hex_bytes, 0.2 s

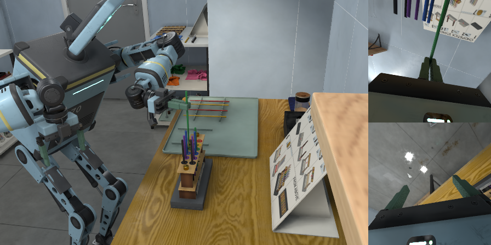R -401 571 965, 0 100 0, 71 0 70, 110. L -18 493 1115, 86 0 -51, 51 0 86, 6. Base. Camera 804, -2 45 90, 100 5 0

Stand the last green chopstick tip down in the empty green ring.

8008008008008008000008B1801801800800800FFF800800800
